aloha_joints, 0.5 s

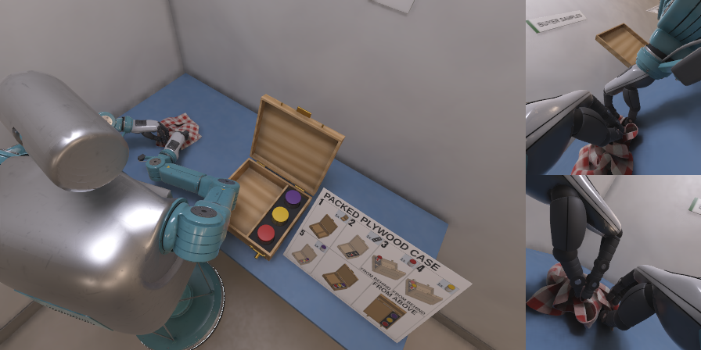R joints 52 -2 -90 80 -31 -84 109, 525 94 28, 62 15 -77, 78 -21 59, 21, tips 15 29 124, 21 63 126, 5 65 125. L joints 32 48 -39 102 89 -38 -41, 495 149 49, 20 -38 -90, -49 76 -43, 0, tips 12 -41 124, 21 -46 124, 3 -48 126. Torso joints 299. Base. Camera -95 -396 922, 53 11 -84, 28 -96 6
[0.555, 0.832, -0.679, 1.786, 1.548, -0.655, -0.708, 0.00, 0.012, -0.041, 0.124, 0.021, -0.046, 0.124, 0.003, -0.048, 0.126, 0.901, -0.041, -1.572, 1.394, -0.540, -1.461, 1.905, 0.21, 0.015, 0.029, 0.124, 0.021, 0.063, 0.126, 0.005, 0.065, 0.125, 0.299, 0.000, 0.000, 0.000]

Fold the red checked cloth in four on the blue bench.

[0.555, 0.832, -0.679, 1.785, 1.548, -0.655, -0.709, 0.00, 0.021, -0.082, 0.099, 0.017, -0.021, 0.108, 0.005, -0.033, 0.116, 0.901, -0.040, -1.572, 1.394, -0.540, -1.460, 1.906, 0.02, 0.015, 0.037, 0.124, 0.021, 0.050, 0.125, 0.004, 0.056, 0.125, 0.299, 0.000, 0.000, 0.000]
